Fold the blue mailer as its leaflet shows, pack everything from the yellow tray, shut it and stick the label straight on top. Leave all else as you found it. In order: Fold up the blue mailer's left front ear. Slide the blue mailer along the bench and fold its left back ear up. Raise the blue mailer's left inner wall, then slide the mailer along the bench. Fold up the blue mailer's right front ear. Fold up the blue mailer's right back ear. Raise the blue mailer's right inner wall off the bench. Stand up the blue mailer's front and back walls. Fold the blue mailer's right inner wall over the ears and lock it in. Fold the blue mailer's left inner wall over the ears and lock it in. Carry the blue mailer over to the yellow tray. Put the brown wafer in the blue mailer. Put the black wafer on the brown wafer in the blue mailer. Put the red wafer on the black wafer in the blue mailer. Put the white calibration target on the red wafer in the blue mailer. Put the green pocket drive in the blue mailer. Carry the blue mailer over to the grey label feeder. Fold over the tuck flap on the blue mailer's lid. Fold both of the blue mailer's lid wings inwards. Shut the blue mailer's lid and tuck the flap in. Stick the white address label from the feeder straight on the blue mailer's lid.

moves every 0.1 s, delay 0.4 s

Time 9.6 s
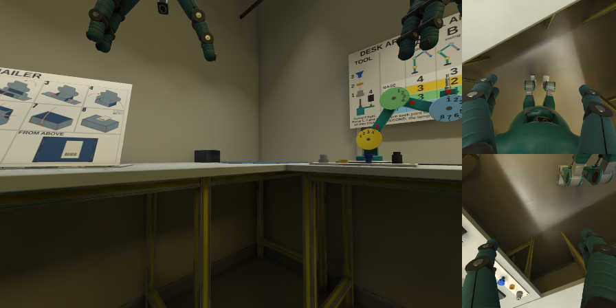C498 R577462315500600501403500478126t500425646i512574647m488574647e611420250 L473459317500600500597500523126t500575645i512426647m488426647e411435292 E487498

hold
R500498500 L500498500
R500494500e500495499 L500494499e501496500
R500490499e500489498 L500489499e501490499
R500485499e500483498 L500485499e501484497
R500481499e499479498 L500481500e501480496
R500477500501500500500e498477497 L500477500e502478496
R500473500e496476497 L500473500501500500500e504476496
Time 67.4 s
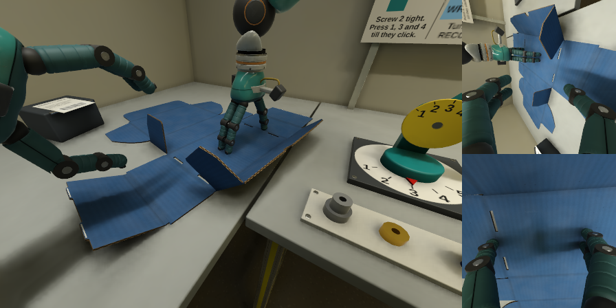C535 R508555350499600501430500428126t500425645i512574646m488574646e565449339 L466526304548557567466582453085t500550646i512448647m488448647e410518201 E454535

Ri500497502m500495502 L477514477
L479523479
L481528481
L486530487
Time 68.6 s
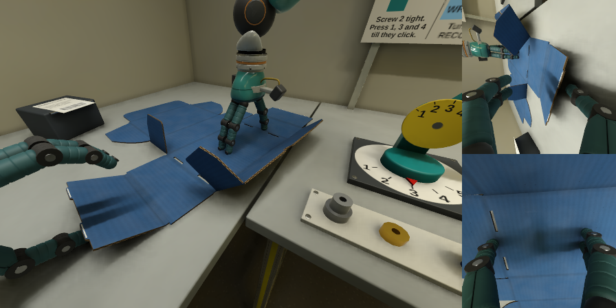C535 R508555350499600501430500428126t500425645i512574647m488574646e565449339 L457544290547552571470585457087t500552645i512448647m488448647e415529177 E454535

Rt500513505 L515486521499503500500e509503528
L512475519500504500500e506499530
L512468519500504500500e509498533
L516468522500504500500t500497501
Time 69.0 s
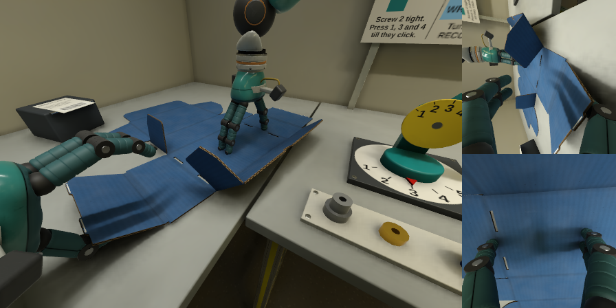C535 R508555350499600501430500428126t500425645i512574647m488574646e565449339 L469543295548544576476590463088t500553645i512448647m488448647e425538179 E454535

L519471527500504500500t500496501
L521479529500503500500
Ri500497501 L522485529500503499500t500496500
Rt500512504 L520492526500503499500t500496500
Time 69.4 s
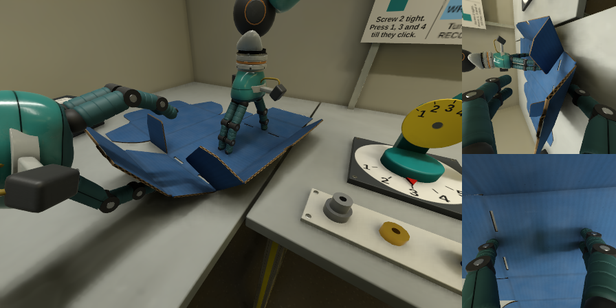C535 R508555350499600501430500428126t500424646i512574647m488574647e565449340 L474532303552544573474590464090t500555645i512448647m488448647e429538192 E454535

L517497522501503500500t500496500
L511500515
L505501507
L501501503
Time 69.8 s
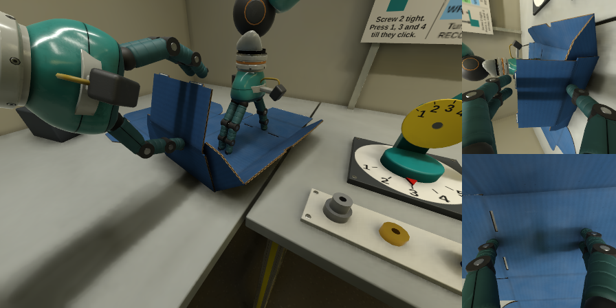C535 R508555350499600501430500428126t500425646i512574647m488574647e565449339 L484523315556544570472590465088t500553646i512448647m488448647e432533209 E454535

hold
hold
Le495497500
Lt500499500e483489500
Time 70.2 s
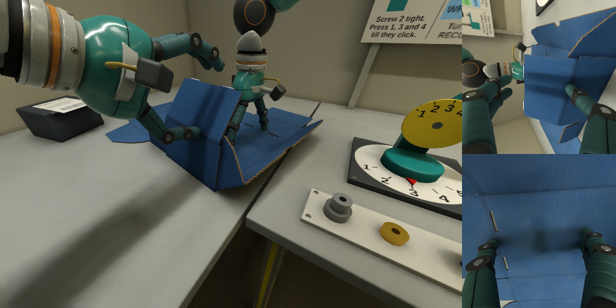C535 R508555350499600501430500428126t500424645i512574647m488574647e565449339 L488523320557544569471590466086t500552645i512448647m488448647e435531215 E454535

Le474482501
Le472478502
L500501502e473475503
Rt500512504 L500500502e479479503
Lt500500501e490489501
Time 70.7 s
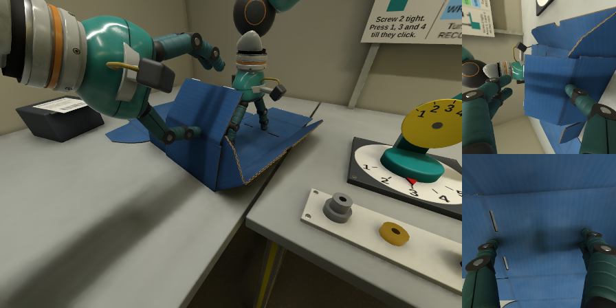C535 R508555350499600501430500428126t500424645i512574647m488574647e565449339 L488523320557544569471590467086t500552645i512448647m488448647e431529215 E454535

hold
Lt500501500
hold
hold
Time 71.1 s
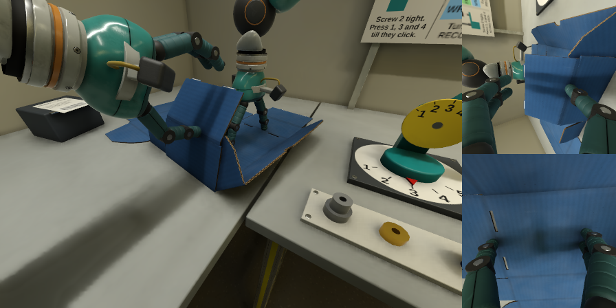C535 R508555350499600501430500428126t500424645i512574647m488574647e565449339 L488523320557544569471590466086t500551645i512448647m488448647e420519216 E454535

L485503484500498500500t500492500i500507500m500507500e502518479
L476505465500497501500t500488500i500511500m500511500e506533461
L496503454499504508500i500511500m500511500e514532470
L525496456498512517500t500494500i500511500m500511500e524522495
L543488472498515521500t500497500i500512500m500512500e533509525
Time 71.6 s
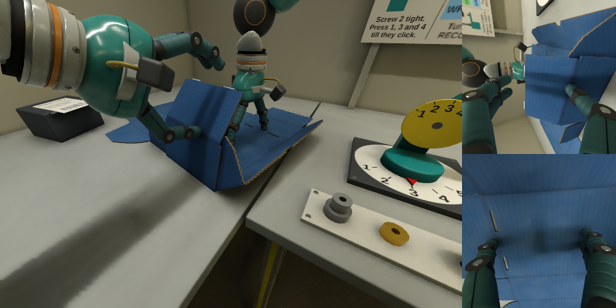C535 R508555350499600501430500428126t500424645i512574647m488574647e565449339 L488523320557544569472590467086t500552646i512448647m488448647e420518216 E454535

Rm500496502 L546481491498515522500t500495500i500512500m500512500e536495547
L530476503498515521500t500489500i500513500m500513500e524478554
L509474505498516521500t500488500i500513500m500513500e504464548
L481480494498515521500t500488500i500513500m500513500e479460527
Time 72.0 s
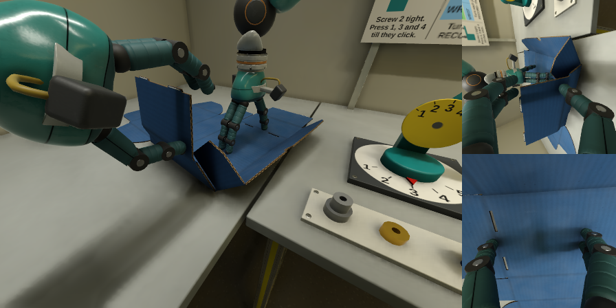C535 R508555350499600501430500428126t500424645i512574647m488574647e565449340 L487523302555552566459585468063t500541646i512460647m488460647e426531206 E454535

L461487482498515521500t500487500i500506500m500506500e462461507
L452491476497515521500t500488499i500506499m500506499
Rm500495502 L451491475497515520500t500494498i500507498m500507498e459463490
L450492475498516521500t500497500i500503500m500503500e454454483
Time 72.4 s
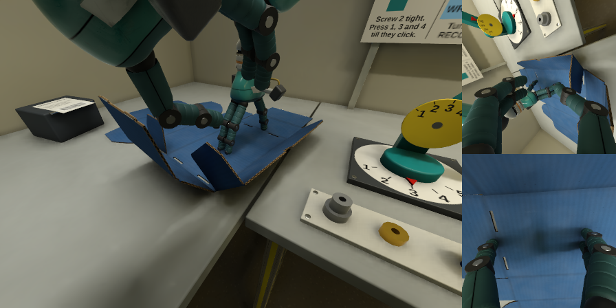C535 R508555350499600501430500428126t500424645i512574646m488574647e564449339 L500514300549570552428566479039t500531646i512475647m488475647e434523226 E454535

L449492475498516521500t500494498i500504498m500504498e454448477
L449492475497515521500t500486495i500509496m500509496e459447472
L449493474497515521500t500499500i500501500m500501500e465449468
L448493474498515521500t500498500i500503500m500503500e472457465
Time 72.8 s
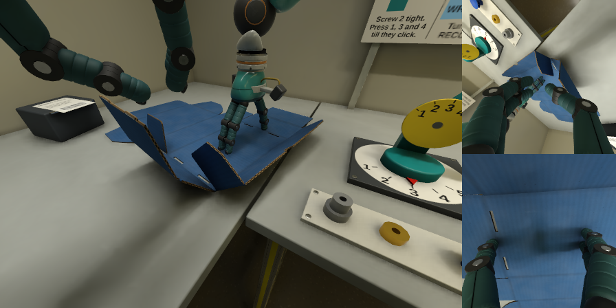C535 R508555350499600501430500428126t500424645i512574646m488574647e565449339 L481509290534585541408539497016t500518645i512485646m488484646e418506226 E454535

L447493474498515521500t500507504i500494503m500494503e477461461
L446493474497515521500t500505502e481463458
L445493475497515520500i500496501m500496501e486472457
L444493474497515521500
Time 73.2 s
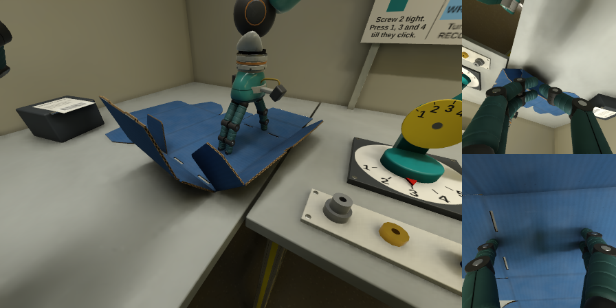C535 R508555350499600501430500428126t500424645i512574646m488574647e565449339 L458506278513594533402508518001t500509642i512491644m488491644e400484213 E454535

L444493474498515521500
L443492474498515521500
L447493476497514520500
L467496486498509513500
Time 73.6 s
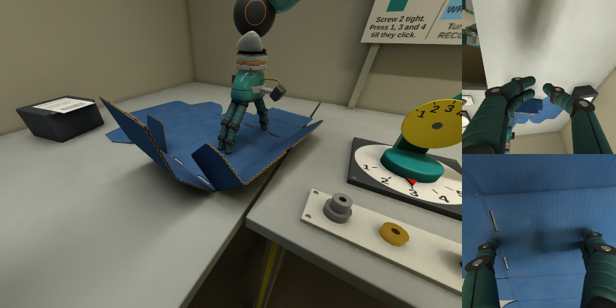C535 R508555350499600501430500428126t500424645i512574646m488574647e565449339 L434503266491595530411478540012t500515645i512486647m488486647e391469195 E454535

L489499496
hold
hold
hold
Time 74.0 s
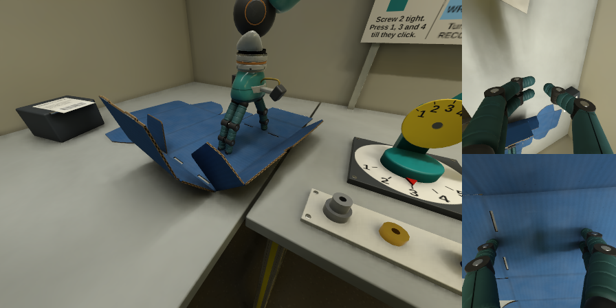C535 R508555350499600501430500428126t500424645i512574646m488574647e565449339 L409499254468589532433455559013t500516645i512486646m488486646e389464173 E454535

hold
L499500502
L499500503
hold
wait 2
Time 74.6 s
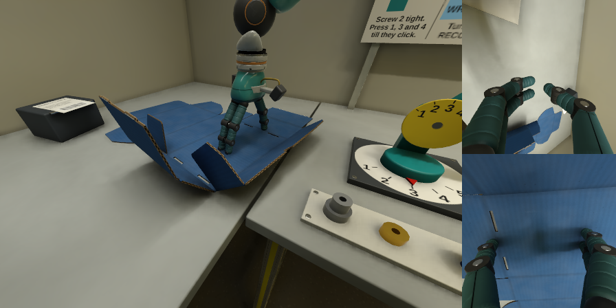C535 R508555350499600501430500428126t500424645i512574646m488574647e565449339 L406499253466588533436453561013t500516645i512486646m488486646e389463170 E454535

R503513496
R504512496m500494501
R505512493499498498500
R506512490499497498500
R508512485499496498500t500513505
R510512481499495498500i500496502m500495502
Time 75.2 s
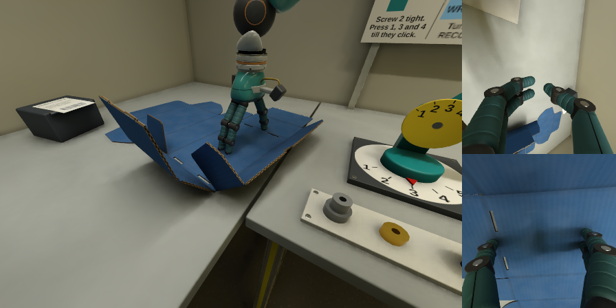C535 R508555350499600501430500428126t500424645i512574646m488574647e565449339 L406499253466588532436453561013t500516645i512486646m488486646e389463171 E454535

R511512480499495498500
R511512480499495499500t500512504
R510512479498495499500e506509501
R508512479498496498500m500495503e503510502
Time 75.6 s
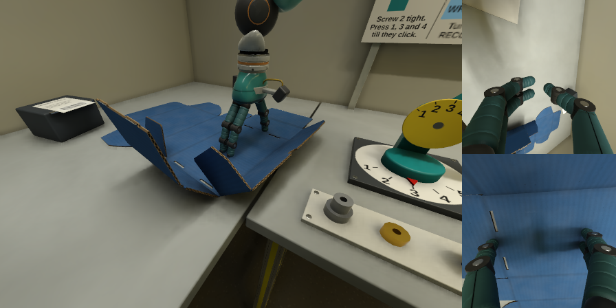C535 R509555347499600501433500426126t500425646i512574646m488574646e566448339 L406499253466588533436453561013t500516645i512486646m488486646e389463171 E454535

R504512480499497498500
R500512479499497498500t500511504
R498512478499497498500
R497512479499497498500
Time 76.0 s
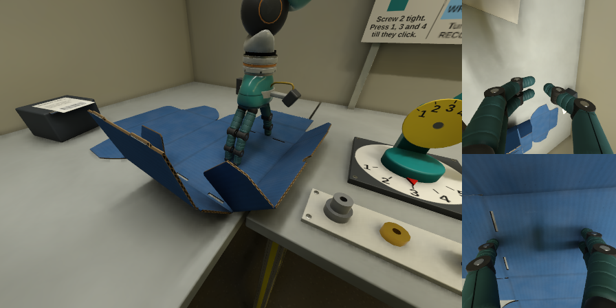C535 R511554340499600501438500421126t500425646i512574647m488573646e569448339 L406499253466588532436453561013t500516645i512486646m488486646e389463171 E454535

R496512479499497498500
R496512479499497498500m500497501
R496512479500497498500
R496512479500496498500
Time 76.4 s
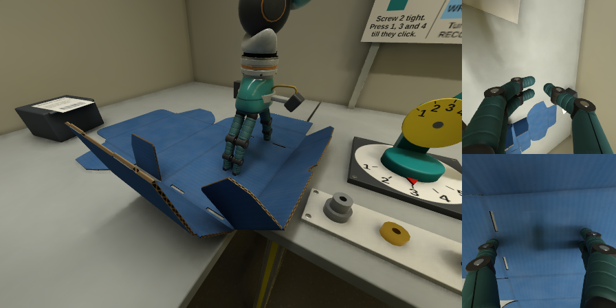C535 R509554333499600501441500419126t500424646i512574647m488573647e568449339 L406498253466588532436453561013t500516645i512486646m488486646e389463171 E454535

R497512483i500498501m500498501
R499512487
R500512491t500512504i500498500
Rm500499500
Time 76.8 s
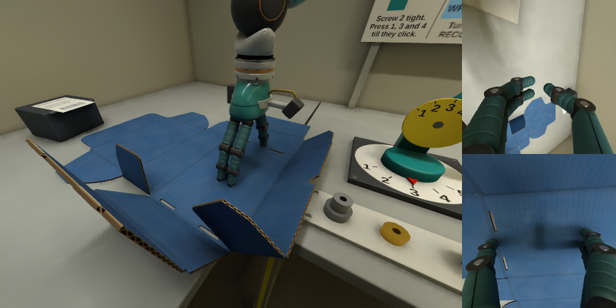C535 R506554326498600500444499417126t500424645i512573647m488573647e564450340 L406499253466588532436453561013t500516645i512486646m488486646e389463171 E454535

R502512495500499498500
Ri500499500
hold
Rm500501500
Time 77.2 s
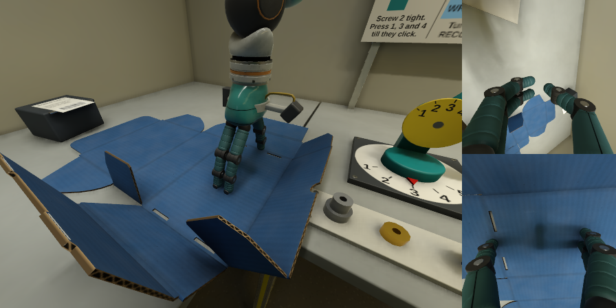C535 R505554323498600500445499417126t500423645i512573647m488572647e562450340 L406499253466588532436453561013t500516645i512486646m488486646e389463171 E454535

R502511495t500513505i500500501
R500511492e485503502
R497511488t500513505i500500501
R493512484499499498500
R490512481t500513504
R489512480500499498500m500501500
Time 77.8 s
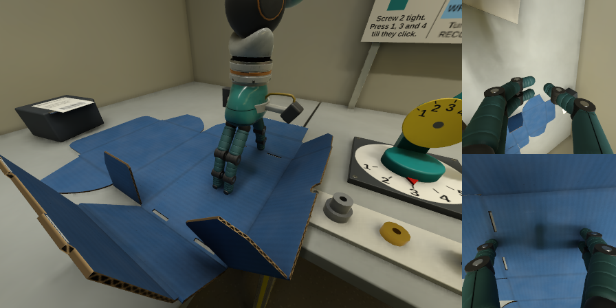C535 R505554322499600500445499416126t500424645i512573647m488573647e561450340 L406499253466588532436453561013t500516645i512486646m488486646e389463171 E454535

R488512479500498499500
R488512479i500499500
R488511480
R489511480e472508499
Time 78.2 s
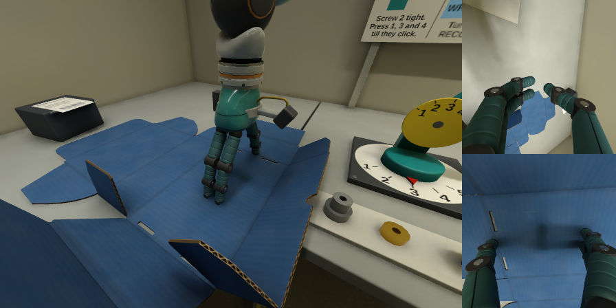C535 R501554317499600500446500416126t500424645i512574647m488574647e555450341 L406498253466588532436453561013t500516645i512486646m488486646e389463171 E454535

R489511480
R489511479499499498500
R489511479499498498500
R489511479
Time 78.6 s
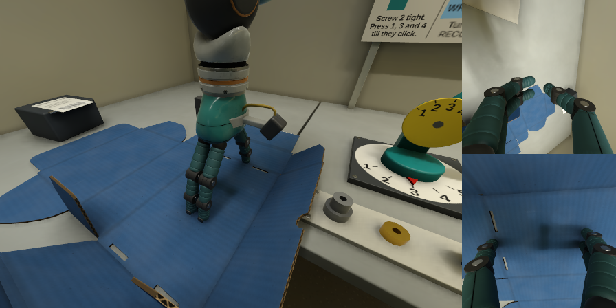C535 R495554309499600500447500415126t500424645i512574646m488574647e547451341 L406498253466588532436453561013t500516645i512486646m488486646e389463171 E454535

R489511480500498499500i500498501
R490511480t500513505
R490511479e479519497
R489512479499499498500e487534500
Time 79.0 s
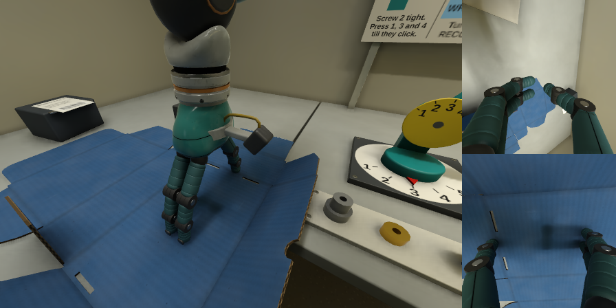C535 R490554302499600500448500415126t500424645i512574646m488574646e538452340 L406498253466588532436453561013t500516645i512486646m488486646e389463171 E454535

R489512479499498499500e492546501
R489512479500498499500m500499501e493548499
R489511480e491546496
R487511480500498499500e488541493
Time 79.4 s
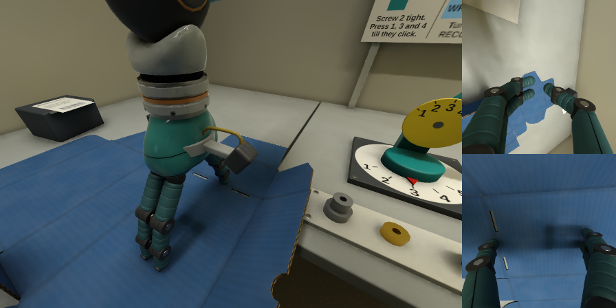C535 R485555294499600500449500414126t500425646i512574646m488574646e530456339 L406499253466588532436453561013t500516645i512486646m488486646e389463171 E454535

R487512481t500512504e485535492
R486512482499498499500e482526490
R485512484499498499500e481519490
R482512488500498499500t500512504i500498501e480514489
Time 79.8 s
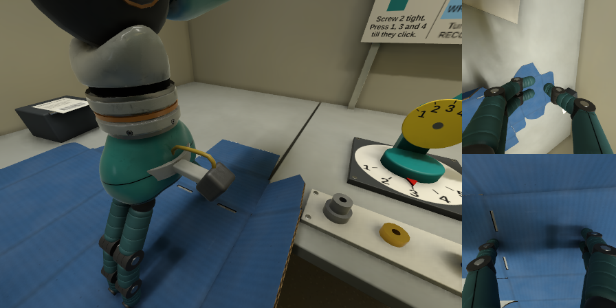C535 R479555286499600500451500413126t500425646i512574646m488574647e528472339 L406499253466588532436453561013t500516645i512486646m488486646e389463170 E454535

R479512491500498499500
R478512493500498499500
R478512494500498499500m500499500
R477512496
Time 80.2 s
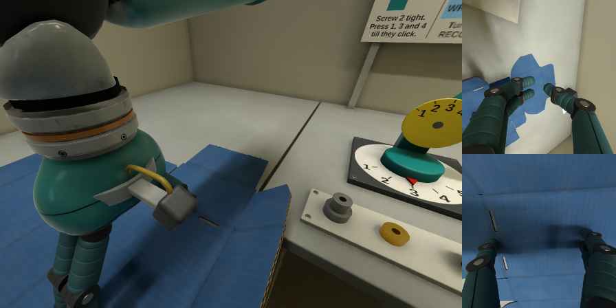C535 R473555280499600500453499412126t500424646i512574647m488574647e522480336 L406499253466588532436453561013t500516645i512486646m488486646e389463171 E454535

R477512497500499499500m500499500
R477512497
R477512498500499500500
R477512498t500511504i500497501m500498501
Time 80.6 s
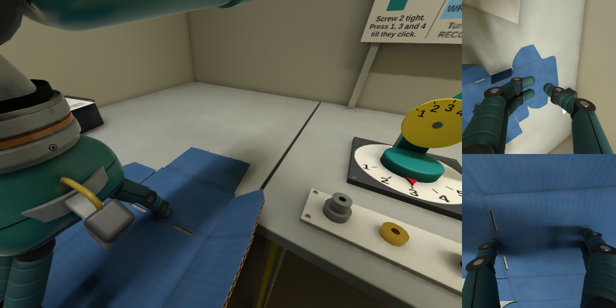C535 R464555277500600500455500411126t500425646i512574647m488575647e514482332 L406499253466588532436453561013t500516645i512486646m488486646e389463171 E454535

R477512498500499500500
R477512499t500510503
R477512501
R477512502i500496501m500497501
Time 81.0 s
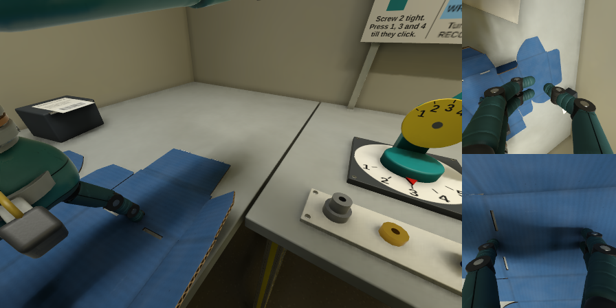C535 R455555276500600500456500410126t500425646i512575646m488575646e508483328 L406499253466588532436453561013t500516645i512486646m488486646e389463171 E454535

R477512503
R477512503
R478512503i500496502
R482512503m500496502
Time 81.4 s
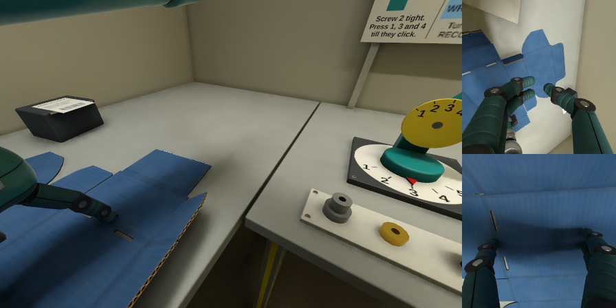C535 R446555275500600500457500410126t500425645i512575646m488575646e502483323 L406499253466588532436453561013t500516645i512486646m488486646e389463171 E454535

R487512503
R493512503t500510504i500495502
hold
R498512502m500495502
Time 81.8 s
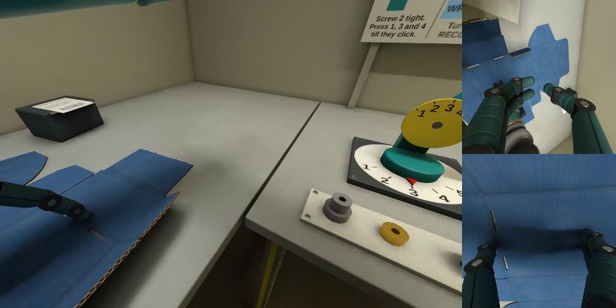C535 R437555276500600500457500410126t500425645i512575646m488575646e497483319 L406499253466588532436453561013t500516645i512486646m488486646e389463171 E454535

Ri500495502
hold
R499513505 L499502503 B500501502
R501513508500501500500 L500502507500501500500 B499502504
R504513510500502500500 L502501510500502500500 B499503507
R506513513500502500500m500495503 L504501513500502500500 B499505510
R508513516500503499500i500495503 L505501517500502500500 B498506513
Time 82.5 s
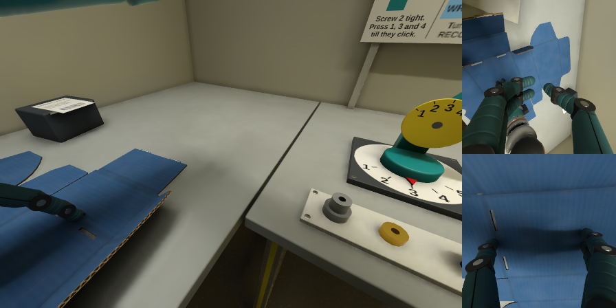C535 R435555276500600500457500410126t500425645i512574646m488575646e495483317 L406499253466588532436453561013t500516645i512486646m488486646e389463171 E454535

R510513518500504499500 L505501519500503500500 B497507515
R512513520500504500500m500494502 L507501521500504500500 B497508517
R514513521500504499500i500494502m500494502 L509501523500504499500 B497509519
R515513522500505499500e518501513 L510501525500504499500 B497509521
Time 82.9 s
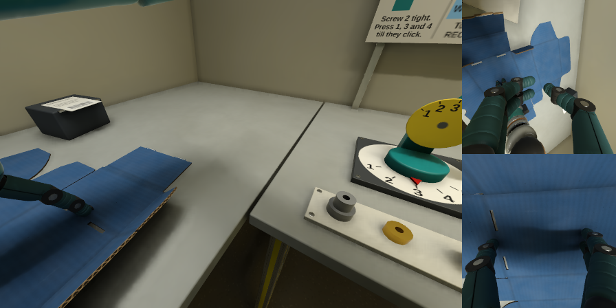C535 R436555279500600500455500411126t500425646i512575646m488575646e497483319 L408499257466588533438453562013t500516645i512486646m488486646e389464175 E454535

R516513523500505499500t500509503m500494502 L511501526500504500500 B497509522
R517513524500505499500 L513501527500505500500 B496510522
R518513524500505499500 L513501527500505500500 B496510522
R518513523500505499500 L513501526500504500500 B496510522
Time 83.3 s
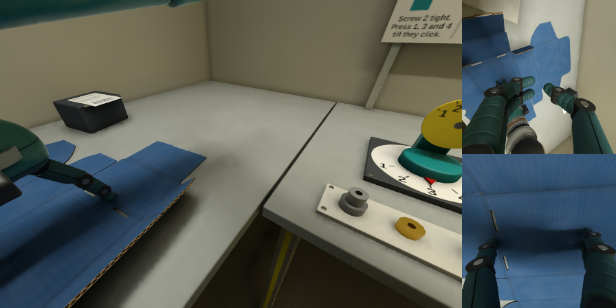C535 R442555286500600500451500413126t500425646i512575647m488575647e504483325 L411499266468588535441453565013t500516645i512486646m488486646e389465185 E454535

R518513522500505499500m500494502 L513500526500504500500 B497510522
R518513521500505499500 L513501524500504500500 B497510521
R517513520500504499500 L512501522501504500500 B497509519
R515513518500504499500i500494501 L511501520501504499500 B497508518
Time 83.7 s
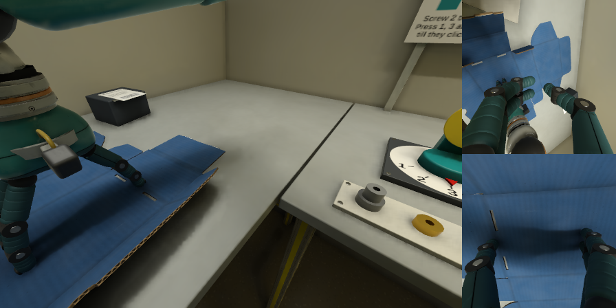C535 R449555296500600500445500417126t500425645i512574647m488574647e513481331 L417499277471588537446453569013t500516645i512486646m488486646e391466197 E454535

R514513516500503499500 L510501518500503499500 B498507516
R512513513500503500500 L508501515500503500500 B498506513
R509513511 L506501512 B498504510
R507512509500502499500t500511504i500496502 L504501509500501500500 B499503508
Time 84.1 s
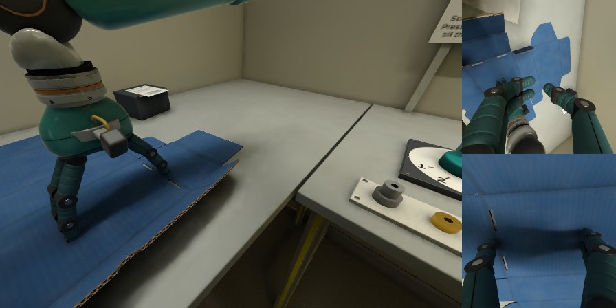C535 R456555304500600499440499420126t500424645i512574647m488574647e522480336 L424499287472588539450453572013t500516645i512486646m488486646e395466208 E454535

R505512506 L503501507500501500500 B499502505
hold
R501513503t500511504
hold
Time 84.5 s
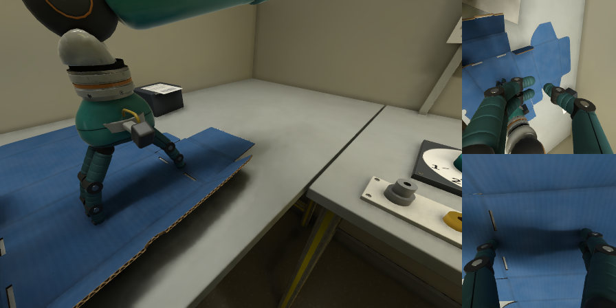C535 R461555309499600500436499423126t500424645i512573646m488574647e528479338 L428499293475588540453453574013t500516645i512486646m488486646e398466213 E454535

Ri500496502
Rt500511504
hold
Rt500511504
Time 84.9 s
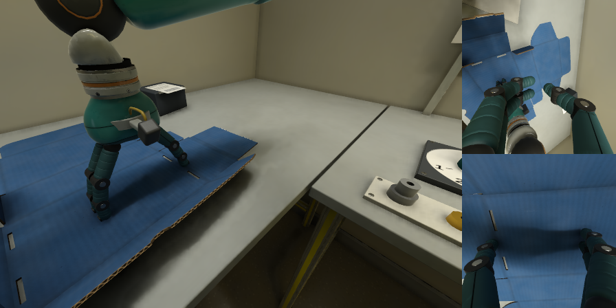C535 R462555310500600500436499424126t500424645i512573647m488574646e529479339 L429499294475588540454452575013t500516645i512486646m488486646e398466215 E454535

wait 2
R499501501500500500500 E508500
E532500
E564500
Rt500506502i500498501 E595500
Rt500504502i500499501m500498501 E611501
Rt500503501i500499500m500499500 E610501
Rt500502501i500500499 E590501
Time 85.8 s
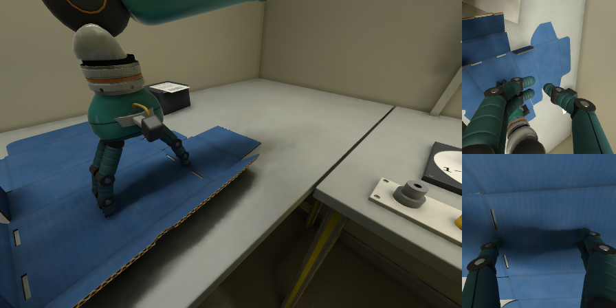C535 R466554311500600500432500426125t500429647i512572648m488571648e533479337 L432499297476588541456453576013t500516645i512486646m488486646e398466218 E456535

Rt500501500i500501499m500501500 E556500
Rt500500499m500501500
Rt500499500i500501500m500501500
Rt500499500i500502500m500501500
